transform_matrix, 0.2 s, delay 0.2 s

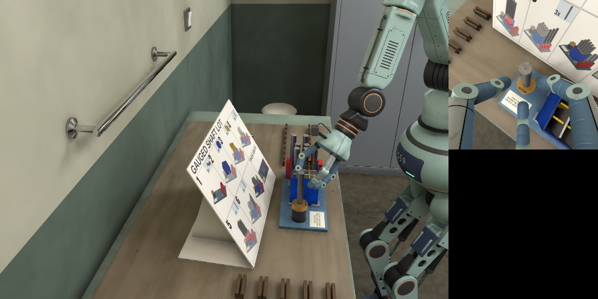R 496 214 141, 62 18 -76, -16 -92 -35, 40, tips 0 -28 147, 24 14 147, -24 14 147. Base. Camera 873 1106 750, -15 -87 -47, -98 18 -3
matrix: 0.769 -0.163 0.618 0.496 -0.341 -0.922 0.181 0.214 0.541 -0.350 -0.765 0.141; gripper: 0.040; thumb: 0.000 -0.028 0.147; index: 0.024 0.014 0.147; middle: -0.024 0.014 0.147
base: 0.000 0.000 0.000

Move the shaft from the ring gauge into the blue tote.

matrix: 0.952 -0.145 0.268 0.508 -0.207 -0.953 0.219 0.211 0.223 -0.264 -0.938 0.165; middle: -0.024 0.015 0.147
